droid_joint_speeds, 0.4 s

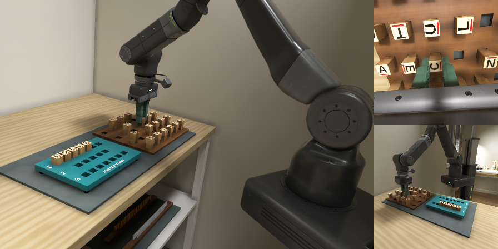R joints -23 57 69 0 54 -10, 636 178 47, 0 0 -100, -55 84 0, 19. Torso joints 470. Base. Camera -258 613 403, 77 -54 -34, -53 -84 13

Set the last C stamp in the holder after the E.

[-0.01, -0.15, -0.02, 0.00, 0.17, -0.01, 1.00, 0.000, 0.000, 0.000, 0.000]
